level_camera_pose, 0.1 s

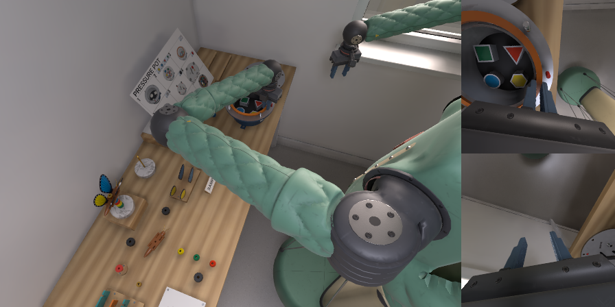R 448 895 925, -1 100 0, -98 -1 -19, 47. L 124 968 811, 0 100 0, 82 0 -57, 9. Base. Camera 1073, -4 86 50, 100 4 0
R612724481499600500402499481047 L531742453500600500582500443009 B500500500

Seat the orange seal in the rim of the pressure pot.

L531744453500600500582500443000
